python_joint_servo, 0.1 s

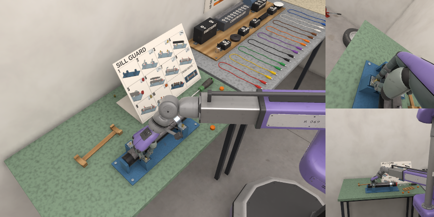R joints -35 87 161 25 -58 -44, 592 483 78, 0 0 -100, 32 95 0, 0, tips 14 41 120, 16 59 122, 7 33 70, -8 29 64, -17 31 57. Torso joints 668. Base. Camera 198 811 929, 45 -48 -75, -75 -66 -2
arm.servo_j([-0.619, 1.510, 0.161, 0.434, -1.005, -0.762])
arm.gripper.move(0.000)
arm.move_thumb(0.014, 0.041, 0.120)
arm.move_index(0.016, 0.059, 0.122)
arm.move_middle(0.007, 0.033, 0.070)
arm.move_ring(-0.008, 0.029, 0.064)
arm.move_little(-0.017, 0.031, 0.057)
torso.move(0.668)
base.move(0.000, 0.000, 0.000)

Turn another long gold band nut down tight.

arm.servo_j([-0.626, 1.511, 0.158, 0.406, -0.986, -0.707])
arm.move_thumb(0.022, 0.073, 0.099)
arm.move_index(0.022, 0.029, 0.107)
arm.move_middle(0.007, 0.032, 0.069)
arm.move_ring(-0.008, 0.029, 0.063)
arm.move_little(-0.016, 0.031, 0.057)
